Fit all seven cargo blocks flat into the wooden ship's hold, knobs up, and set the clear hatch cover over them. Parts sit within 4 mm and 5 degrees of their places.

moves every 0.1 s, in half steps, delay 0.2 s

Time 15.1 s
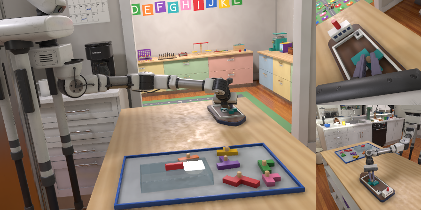C515 R585619646533564569590500457013e479571630

R500502500500500498510
R500502500500500498507
hold
hold
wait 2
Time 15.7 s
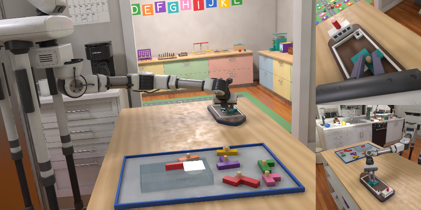C515 R585620646534564569590499457019e479571630

R500496500
R500480500
R499466494500502500500
R493462463500506500500
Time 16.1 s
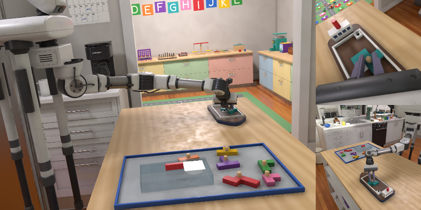C515 R585618647534564569590499457020e479570631

R486468425500510500510
R480476394500514500500
R476484378502514500500
R475488373502516500500e509486484
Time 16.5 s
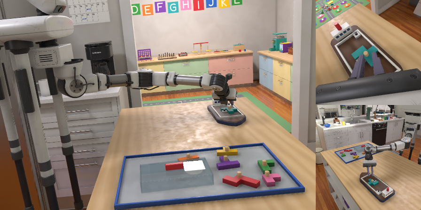C515 R583612636537564567588499452020e479568632

R476490370502516500500e514472475
R476490370502516500500e520476464
R476492368500516500500e519482460
R474496369500516500500e522472453
